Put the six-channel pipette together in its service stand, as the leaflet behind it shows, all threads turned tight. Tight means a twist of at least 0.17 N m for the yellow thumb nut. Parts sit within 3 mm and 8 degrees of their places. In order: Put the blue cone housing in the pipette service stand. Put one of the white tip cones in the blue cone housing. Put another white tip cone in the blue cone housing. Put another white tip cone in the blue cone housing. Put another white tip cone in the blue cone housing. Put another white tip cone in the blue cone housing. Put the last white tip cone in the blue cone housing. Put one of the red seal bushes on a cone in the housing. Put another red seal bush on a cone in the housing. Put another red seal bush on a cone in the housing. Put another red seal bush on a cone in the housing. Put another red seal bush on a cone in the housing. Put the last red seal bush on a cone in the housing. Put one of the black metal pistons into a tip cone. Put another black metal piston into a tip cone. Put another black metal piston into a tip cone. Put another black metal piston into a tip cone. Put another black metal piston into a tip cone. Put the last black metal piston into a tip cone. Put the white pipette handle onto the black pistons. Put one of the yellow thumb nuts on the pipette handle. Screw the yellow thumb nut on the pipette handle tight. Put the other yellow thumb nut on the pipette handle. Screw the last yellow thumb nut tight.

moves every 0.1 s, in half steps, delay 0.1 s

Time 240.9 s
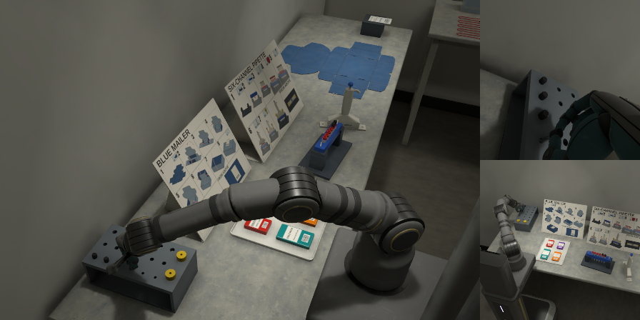C539 R438719418500600500443500582002t515528590i516548592m505537555e529645399

R555432556497498497500
R577448578495496498500m500501499
R593466593494496496500
R602480600494496496500
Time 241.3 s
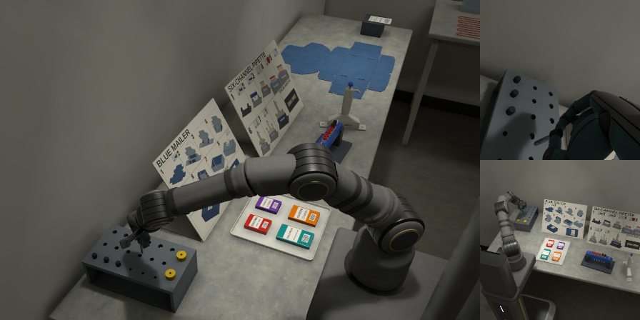C539 R449710429501600498442502581002t515528590i516548592m505538553e538632404

R605490603493496494500
R606496605493496494500
R606498605493496494500
R606496605493496494500
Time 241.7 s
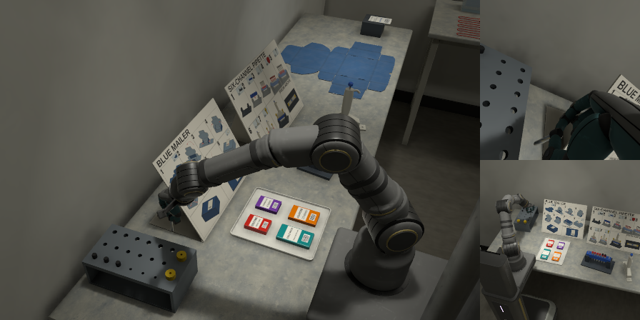C539 R466709446504600495440507580003t515528590i516548592m505538553e549623412

R606496605494496496500
R604496606494496496500
R604498606496496495500
R604496604496498495500
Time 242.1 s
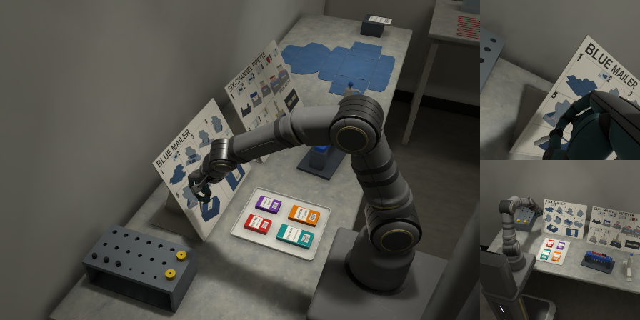C539 R483708463506599491439511578003t515528590i516548592m505538553e558618418

R605496603496498495500
R605496603497496497500
R605498603
R605498603499496498500
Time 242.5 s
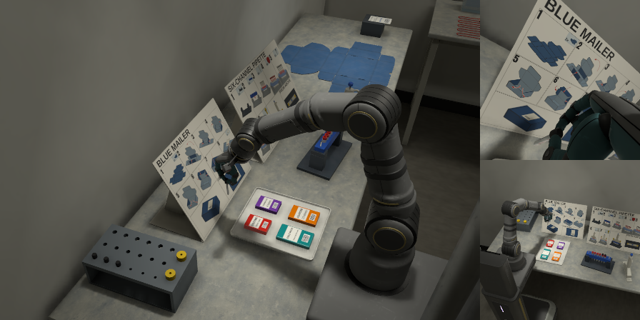C539 R499708479508599489437513577003t515528590i516548592m505538553e565616424

R605498603499496498500
R606496605502496499500
R605496603503494501500
R605496603
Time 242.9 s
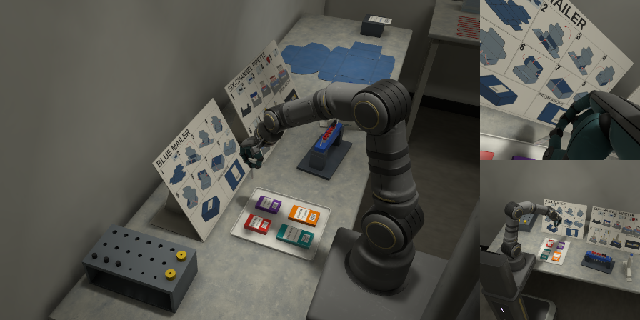C539 R516708496508599490436513576003t515528590i516548592m505538553e570616429

R605496603505496502500
R605498603506496504500
R605498603506494504500
R607498603506494504500
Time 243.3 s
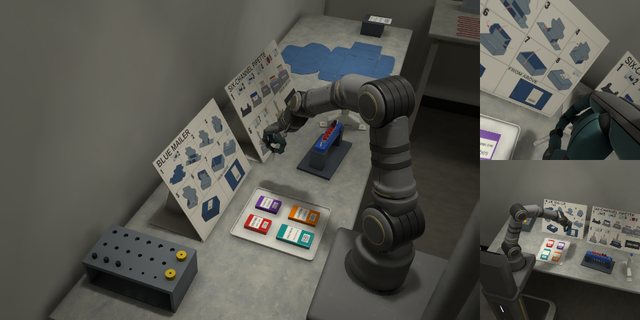C539 R533707513506599492434510574003t515528590i516548592m505538553e574618437

R607496603508496505500
R607496603508496505500
R605496603508496505500
R605498603508496505500
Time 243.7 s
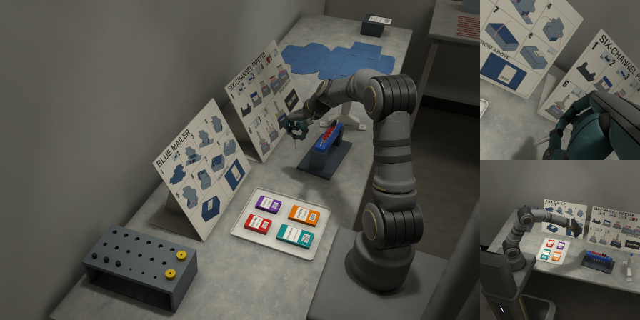C539 R550707530504600496432505573003t515528590i516548592m505538553e580622447

R605498601507496506500
R607498601507496506500
R604500600507496506500
R601502597507496506500
